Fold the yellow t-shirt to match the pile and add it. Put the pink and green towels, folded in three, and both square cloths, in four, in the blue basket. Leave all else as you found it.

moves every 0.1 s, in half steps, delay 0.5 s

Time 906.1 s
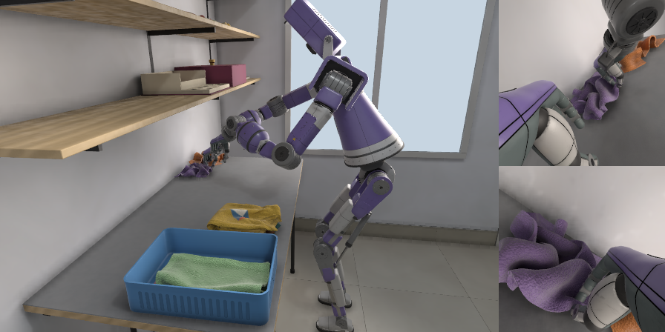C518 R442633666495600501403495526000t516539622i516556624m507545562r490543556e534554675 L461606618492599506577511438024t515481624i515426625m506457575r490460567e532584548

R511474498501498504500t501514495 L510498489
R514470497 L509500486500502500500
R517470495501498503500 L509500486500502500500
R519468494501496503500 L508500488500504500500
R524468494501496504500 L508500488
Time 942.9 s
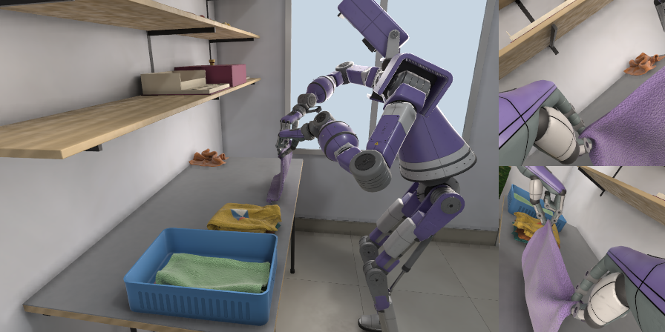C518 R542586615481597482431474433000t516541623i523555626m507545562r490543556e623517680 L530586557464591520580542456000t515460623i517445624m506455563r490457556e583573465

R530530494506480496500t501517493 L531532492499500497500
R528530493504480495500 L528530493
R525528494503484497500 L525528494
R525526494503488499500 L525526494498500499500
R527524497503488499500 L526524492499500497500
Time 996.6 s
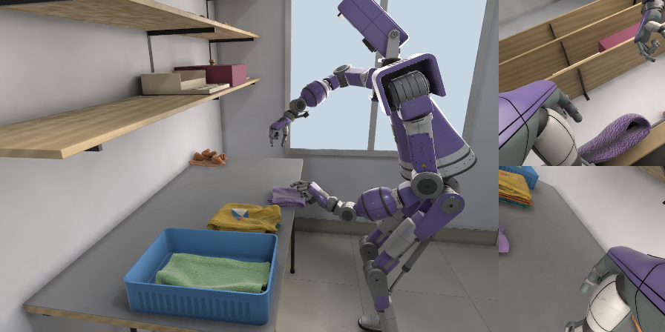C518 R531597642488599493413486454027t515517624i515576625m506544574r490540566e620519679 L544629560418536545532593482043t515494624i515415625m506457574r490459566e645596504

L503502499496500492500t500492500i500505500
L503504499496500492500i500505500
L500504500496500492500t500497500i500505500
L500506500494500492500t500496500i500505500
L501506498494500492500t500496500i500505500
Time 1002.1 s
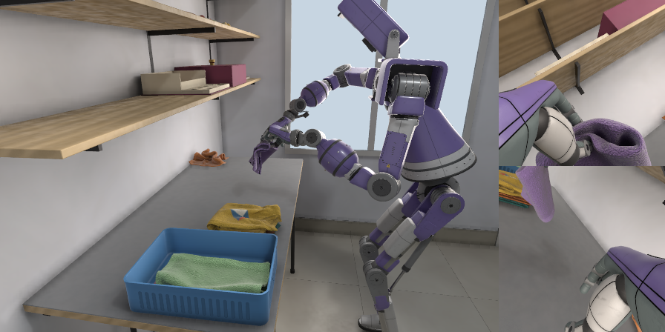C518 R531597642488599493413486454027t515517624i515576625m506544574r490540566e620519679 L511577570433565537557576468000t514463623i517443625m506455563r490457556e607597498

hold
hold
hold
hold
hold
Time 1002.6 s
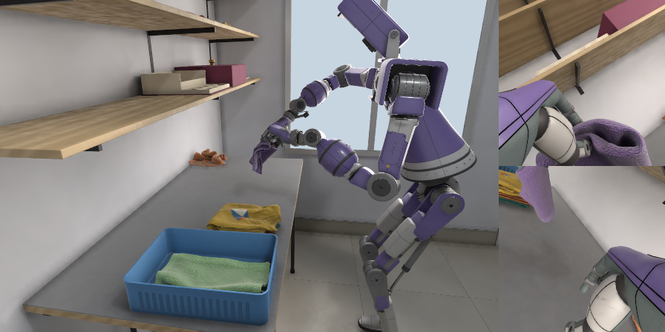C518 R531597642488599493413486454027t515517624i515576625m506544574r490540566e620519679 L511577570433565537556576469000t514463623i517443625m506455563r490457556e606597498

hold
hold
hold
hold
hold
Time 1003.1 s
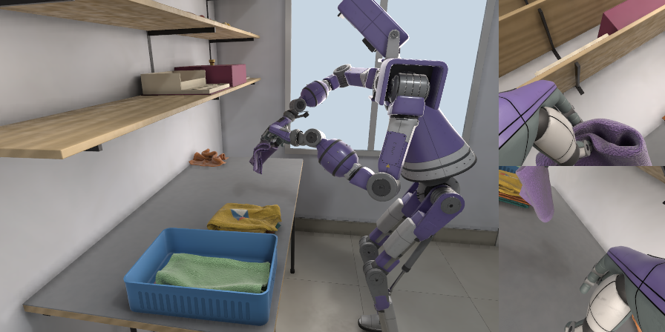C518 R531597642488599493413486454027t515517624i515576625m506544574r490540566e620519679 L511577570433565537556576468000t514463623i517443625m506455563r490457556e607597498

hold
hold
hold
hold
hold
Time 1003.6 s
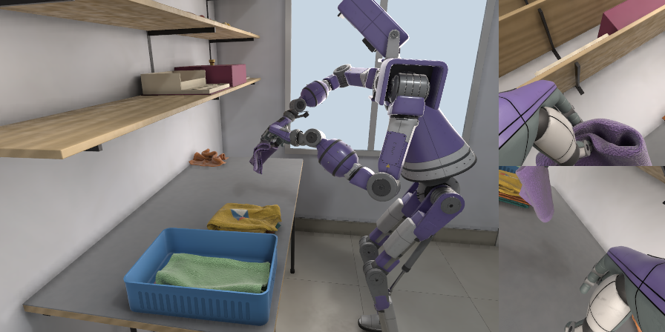C518 R531597642488599493413486454027t515517624i515576625m506544574r490540566e620519679 L511577570433565537556576469000t514463623i517443625m506455563r490457556e607597498

hold
hold
hold
hold
hold
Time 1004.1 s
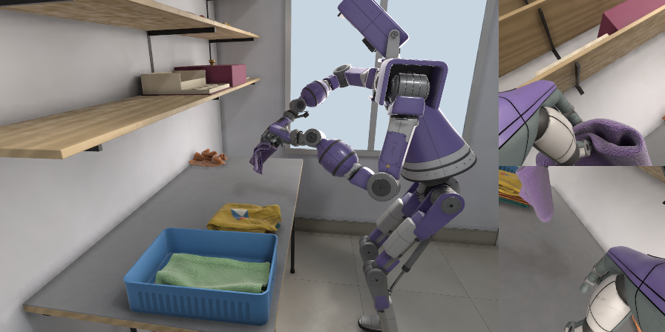C518 R531597642488599493413486454027t515517624i515576625m506544574r490540566e620519679 L511577570433565537556576469000t514463623i517443625m506455563r490457556e607597498

hold
hold
hold
hold
B500501500
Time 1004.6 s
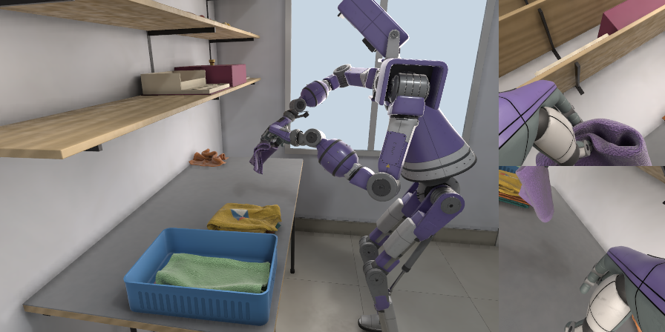C518 R531597642488599493413486454027t515517624i515576625m506544574r490540566e620519679 L511577570433565537556576469000t514463623i517443625m506455563r490457556e607597498

B501504500
B501507500
B501509500
B501511500
B501514500
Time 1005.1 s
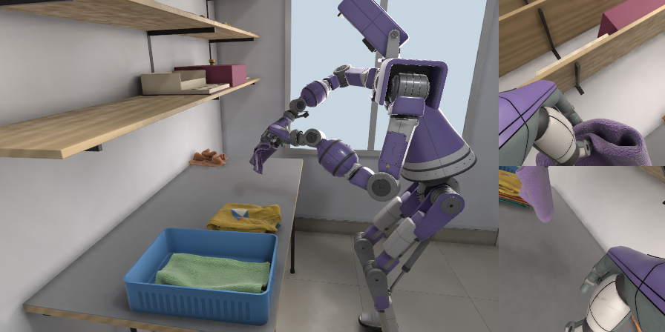C518 R531597642488599493413486454027t515517624i515576625m506544574r490540566e620519679 L511577570433565537556576468000t514463623i517443625m506455563r490457556e606597498

B502517500
B502519500
B502521500
B502523500
B503525501
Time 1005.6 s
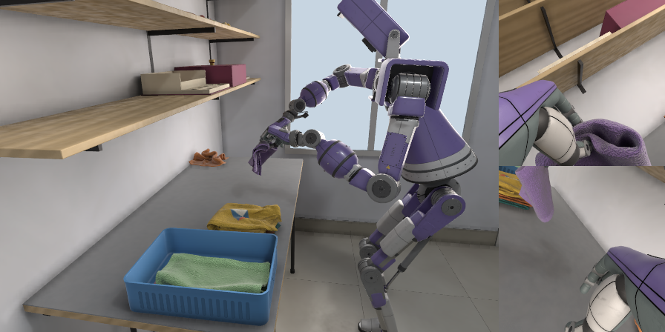C518 R530597638488599493413486454027t515517624i515576625m506544574r490540566e618519674 L510577566433565537556576468000t514463623i517443625m506455563r490457556e605597493

B503527501
B503529500
B503531500
B503532500
B504534500
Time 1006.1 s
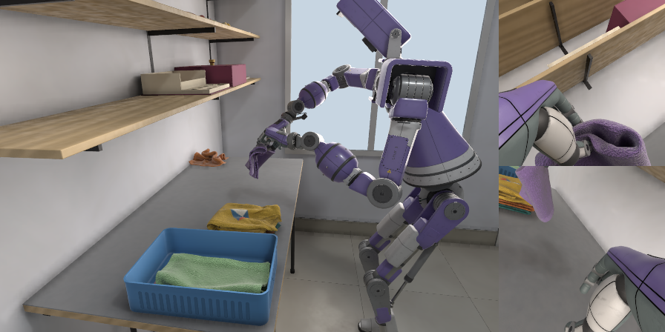C518 R526597627488599493413486454027t515517624i515576625m506544574r490540566e614519663 L507577555433565537556576468000t514463623i517443625m506455563r490457556e601597482

B504535500
B504537501
B504538501
B504538500
B504539500
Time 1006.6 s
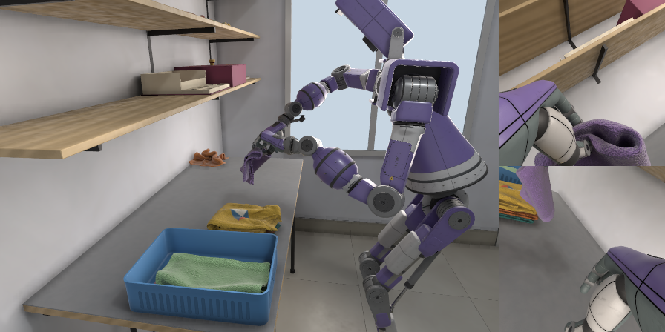C518 R521597611488599493413486453027t515517624i515576625m506544574r490540566e609519647 L502577539433565537556576469000t514463623i517443625m506455563r490457556e596597466

B504540500
B504540500
B504540500
B504541501
B504541501
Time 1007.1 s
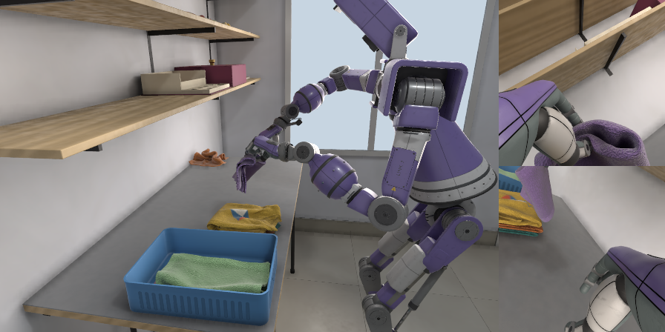C518 R514597592488599493413486453027t515517624i515576625m506544574r490540566e603519627 L495577520433565537556576469000t514463623i517443625m506455563r490457556e590597446

B504540500
B504541500
B504541500
B504539500
B504538500
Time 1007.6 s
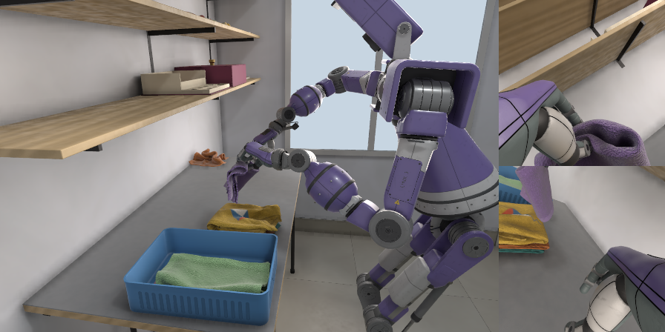C518 R508597573488599493413486453027t515517624i515576625m506544574r490540566e597519610 L489577501433565537556576469000t514463623i517443625m506455563r490457556e584597430

B504537501
B504536501
B504535500
B504534500
B503533500
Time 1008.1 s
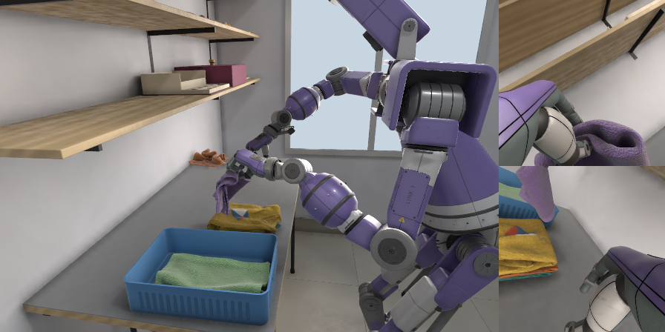C518 R501597550488599493413486453027t515517624i515576625m506544574r490540566e589519586 L482577478433565537557576469000t514463623i517443625m506455563r490457556e576597405

B503531500
B503528500
B503526501
B502525501
B502523500
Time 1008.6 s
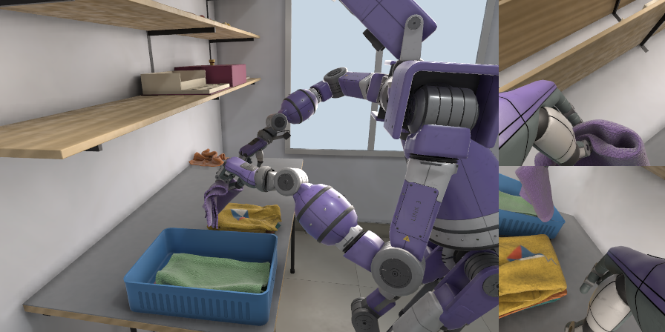C518 R495597533488599493413486453027t515517624i515576625m506544574r490540566e583519568 L476577460433565537557576469000t514463623i517443625m506455563r490457556e571597387

B502520500
B502517500
B502515500
B502513500
B501510500
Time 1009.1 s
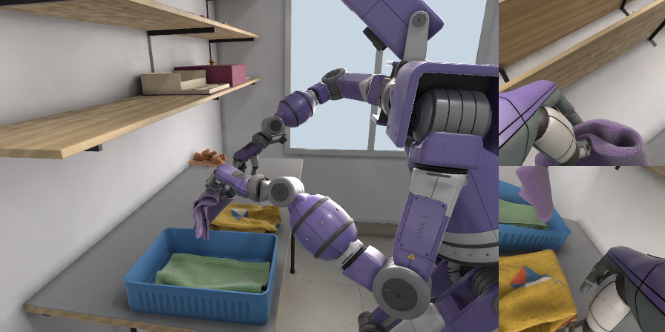C518 R490597518488599493413486453027t515517624i515576625m506544574r490540566e579519555 L471577446433565537557576469000t514463623i517443625m506455563r490457556e567597374

B501508500
B500505500
B500503500
hold
hold
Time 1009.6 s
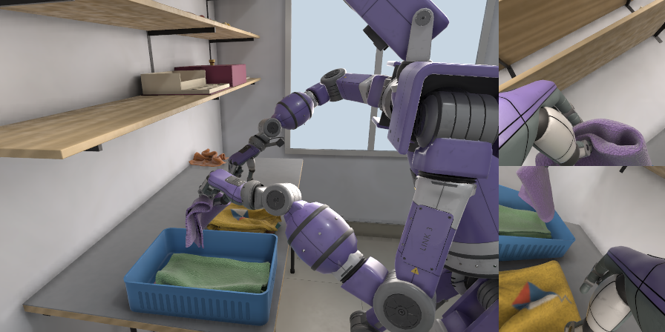C518 R488597510488599493413486453027t515517624i515576625m506544574r490540566e576519548 L469577438433565537557576469000t514463623i517443625m506455563r490457556e564597367

hold
hold
hold
hold
hold
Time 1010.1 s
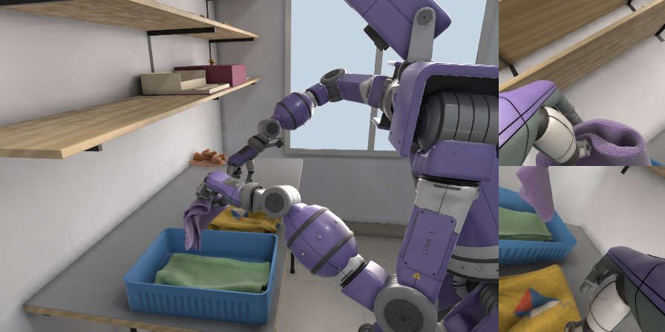C518 R487597508488599493413486453027t515517624i515576625m506544574r490540566e576519546 L468577436433565537557576469000t514463623i517443625m506455563r490457556e564597365

hold
hold
hold
hold
hold
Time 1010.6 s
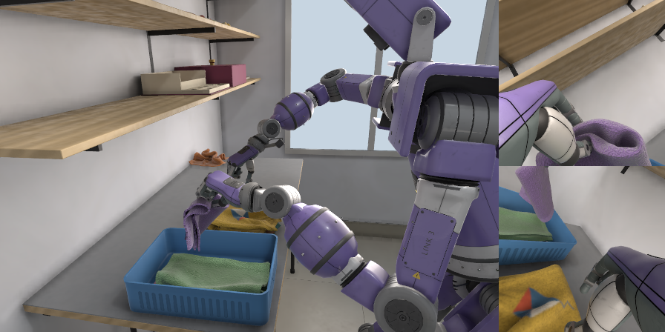C518 R487597509488599493413486453027t515517624i515576625m506544574r490540566e576519546 L468577436433565537557576469000t514463623i517443625m506455563r490457556e564597365

hold
hold
hold
hold
hold
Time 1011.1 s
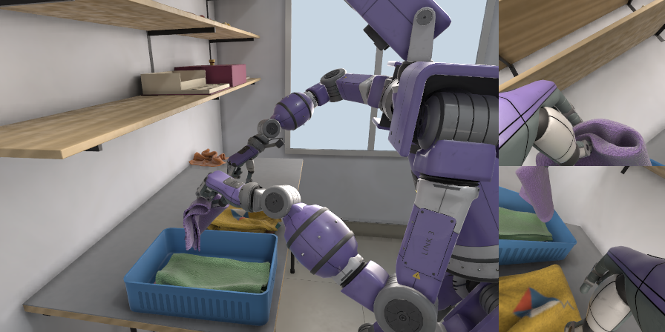C518 R487597509488599493413486453027t515517624i515576625m506544574r490540566e576519546 L468577436433565537557576469000t514463623i517443625m506455563r490457556e564597365

hold
L487504500500498500500
L473508499501494498500
L463510497499494497500e476496508
L459512496498494499500e467490497
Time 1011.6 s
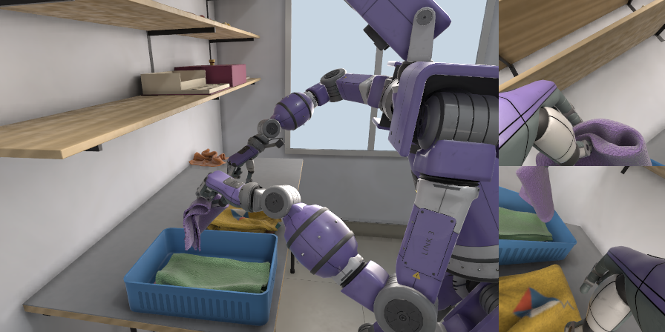C518 R487597509488599493413486453027t515517624i515576625m506544574r490540566e576519546 L468577436433565537557576469000t514463623i517443625m506455563r490457556e564597365

L453514494498492499500e466490501
L453514496501492498500e472494513
L456516499501494498500
L460516500498494499500e477492511
L465516498498494499500e475490504
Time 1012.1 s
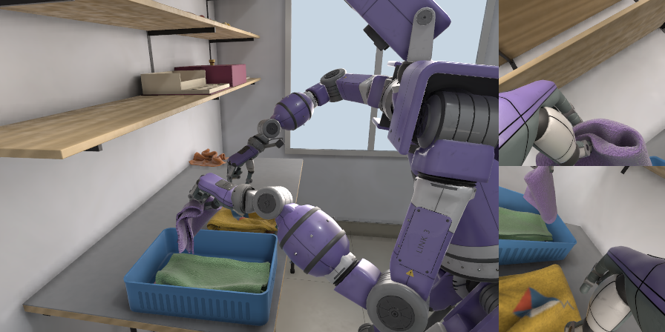C518 R487597509488599493413486453027t515517624i515576625m506544574r490540566e576519546 L461579436432566533559576471000t514463623i517443625m506455563r490457556e559596367

L473516499501494498500e478492501
L478520501501496498500e484494498
L482520502499498497500e486494497
L486522503499500497500
L489524502499500497500
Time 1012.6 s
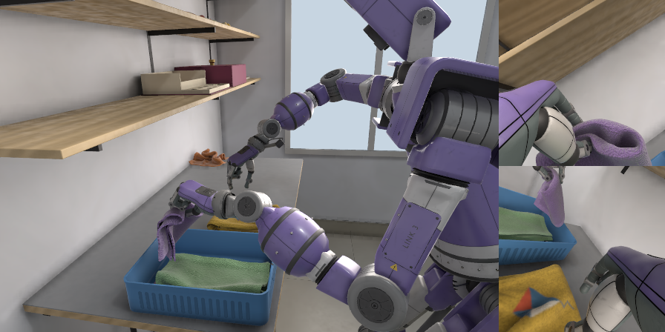C518 R487597509488599493413486453027t515517624i515576625m506544574r490540566e576519546 L449583435431567529561575474000t514463623i517443625m506455563r490457556e552594369

L493526502499500497500
L496524501499500497500
L500524500498500495500
L504524499498500495500
L511522498498500495500
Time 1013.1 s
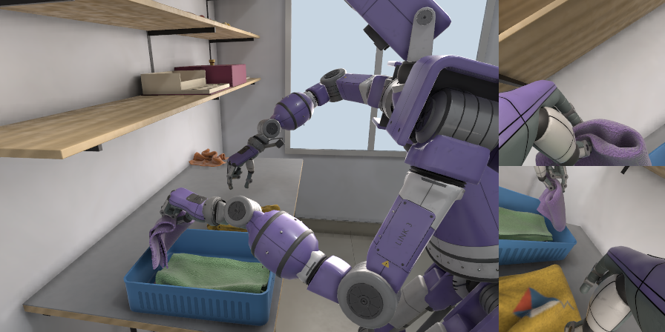C518 R487597509488599493413486453027t515517624i515576625m506544574r490540566e576519546 L445589435432568527563573475000t514463623i517443625m506455563r490457556e549593369

L518522498
L518522496499500496500
L518522496499500496500
L518522496498500495500
L518524498498500495500
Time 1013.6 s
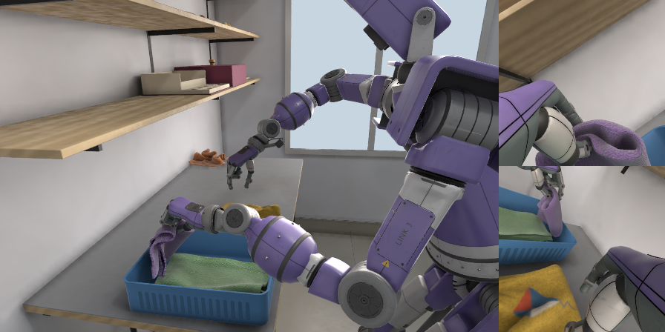C518 R487597509488599493413486453027t515517624i515576625m506544574r490540566e576519546 L446596435435571526566570473000t514463623i517443625m506455563r490457556e550594370

L518524498498500495500
L518524498
L518524498497500497500
L518524498498500495500
L518522498t503481493
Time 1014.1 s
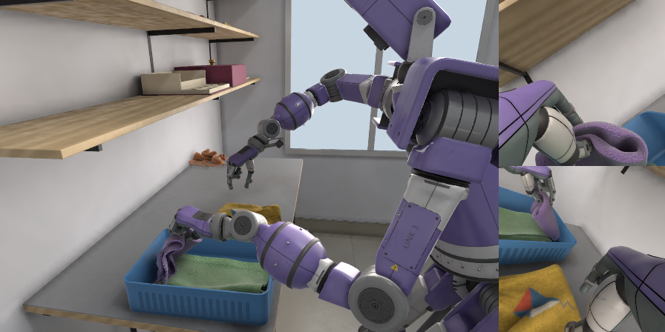C518 R487597509488599493413486453027t515517624i515576625m506544574r490540566e576519546 L451602434438574525569567473000t514463623i517443625m506455563r490457556e555595369

L518524496499500496500
L516522497498500495500
L516522497498500495500
L514520497498500495500
L511516498
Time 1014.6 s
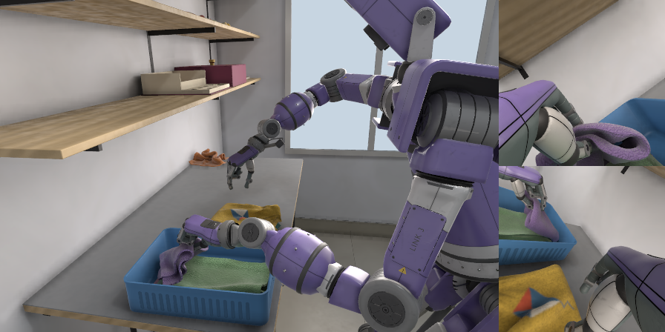C518 R487597509488599493413486453027t515517624i515576625m506544574r490540566e576519546 L456609433441577524571564471000t514463623i517444625m506455563r490457556e559597368

L506510500499500497500
L502504501
hold
hold
L503502499
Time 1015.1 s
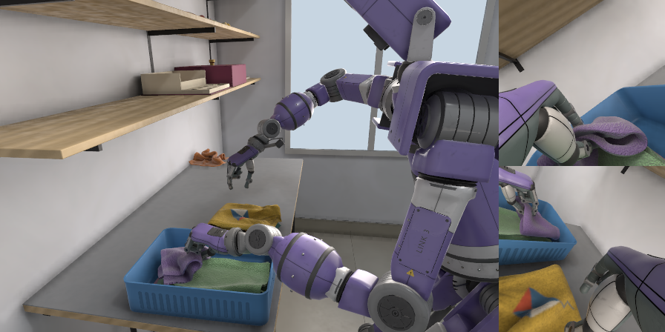C518 R487597509488599493413486453027t515517624i515576625m506544574r490540566e576519546 L460614433444579523574561470000t514463623i517444625m506455563r490457556e563597367

L507506498501500503500
L510506497
L510506497501500503500
L507506498501500504500
L507508498t503482493i502519492
L504504499t503485495i502516494
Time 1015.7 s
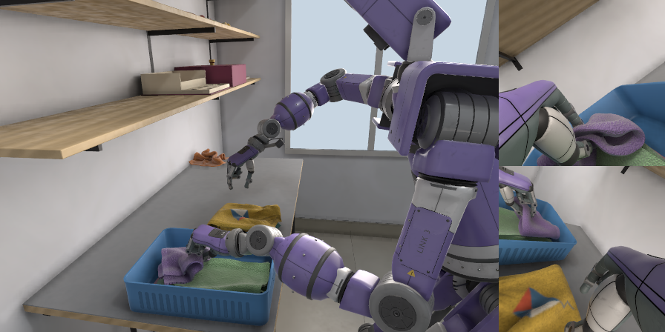C518 R487597509488599493413486453027t515517624i515576625m506544574r490540566e576519546 L460615433444580522574560470000t514464623i517444625m506455563r490457556e564598367

L502498501502500501500t503486495i503515494
Lt503490497i502510496m500500502r500501502
L503498499t502498499i500501499m500501507r500501505
L503496499t501508501i498490501m500501510r500503507
Lt501505501i498495501r500502508
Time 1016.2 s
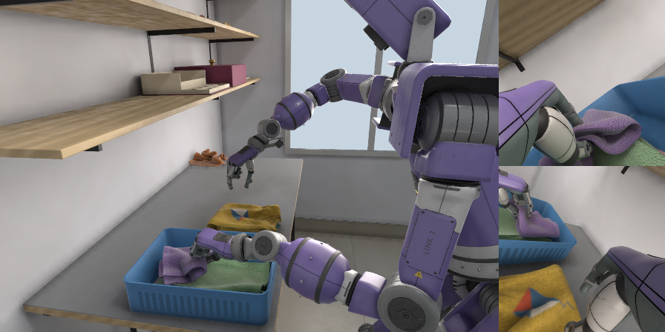C518 R487597509488599493413486453027t515517624i515576625m506544574r490540566e576519546 L462616432442578523572563471000t513464623i516444625m506455562r490457556e567598368

L500498500t501510501i498490501m500500505
L502498501t500503500i499497500
L509496499t500507500i500493500m500500502
L516496497499500497500t501500500i500500499
L520496497t500505500i500495500e506498483
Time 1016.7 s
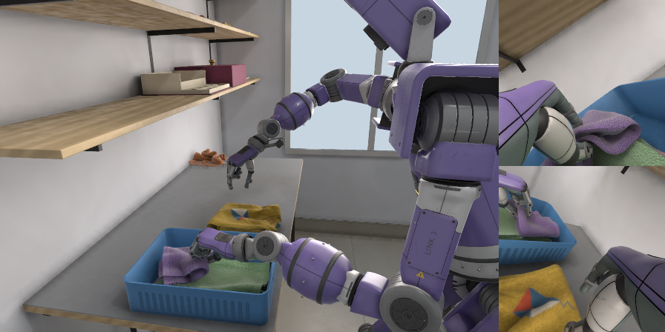C518 R487597509488599493413486453027t515517624i515576625m506544574r490540566e576519546 L463616432442578524572563471006t514468624i516438625m506457571r490459562e568598368

L522496497499500497500t500501500i500499500e511498483
L525496496t500506500i500494500e517500489
L527496497499500497500t500502500i500498500e519502490
L525494494t500504500i500496500e517500489
L524492494499500497500e515500488
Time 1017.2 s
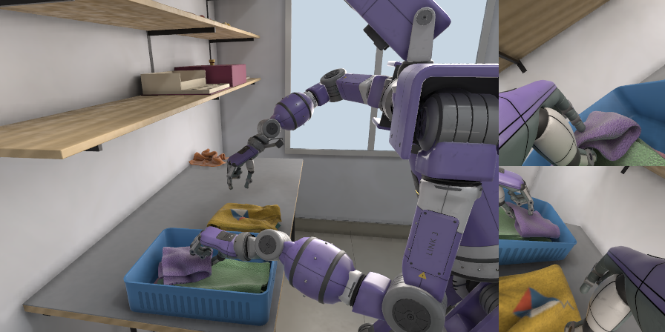C518 R487597509488599493413486453027t515517624i515576625m506544574r490540566e576519546 L465615432442578523573562471016t515475625i515432625m507457575r490460566e569598366

L521486495498500493500e505498485
L521480495495500490500e493496483
L519472494494502487500t500501500e485494482
L519466494495502485500e482494485
L517462495495500485500e476494489
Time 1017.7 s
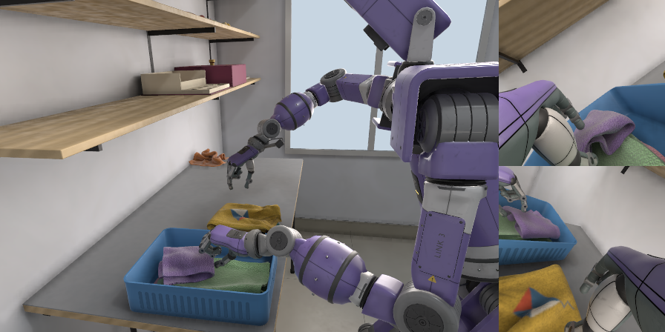C518 R487597509488599493413486453027t515517624i515576625m506544574r490540566e576519546 L472613431444580523574561471023t515480624i515426626m507457575r490460566e573598363

L512462496494500487500
L504464495494504487500
L499464496494508487500
L496464494492510487500
L496464492493510485500
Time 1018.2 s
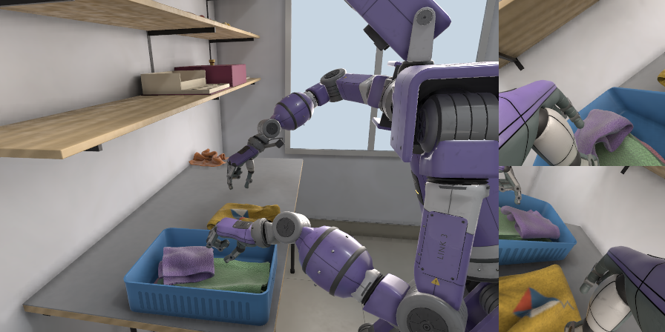C518 R487597509488599493413486453027t515517624i515576625m506544574r490540566e576519546 L478607429453586520580551468026t515482624i515425626m507457575r490460566e570597359

L496464492495510485500
L495464490494508487500
L495466490492508487500
L495470490492510487500
L494476492494510487500
